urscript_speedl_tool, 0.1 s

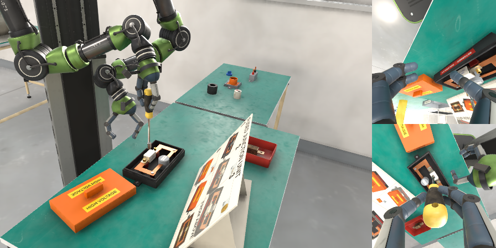R -100 432 893, -1 100 1, -59 -1 80, 22, tips 0 -21 145, 12 16 146, -12 20 146. L -200 606 950, 3 91 -41, 100 0 7, 59, tips 0 39 137, 12 -38 138, -12 -37 138. Base. Camera 685, 3 49 87, 100 -6 0

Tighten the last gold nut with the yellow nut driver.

speedl(in_tool([-0.080, 0.011, 0.018, 0.06, 0.04, -1.37]), a=5) # right
rq_move(240) # right
set_thumb([0.000, 0.000, 0.000]) # right
set_index([0.000, -0.012, -0.010]) # right
set_middle([0.000, -0.014, -0.007]) # right
speedl(in_tool([0.000, 0.000, 0.000, 0.00, 0.00, 0.00]), a=5) # left
rq_move(135) # left
set_thumb([0.000, 0.000, 0.000]) # left
set_index([0.000, 0.000, 0.000]) # left
set_middle([0.000, 0.000, 0.000]) # left
set_base([0.000, 0.000, 0.00])
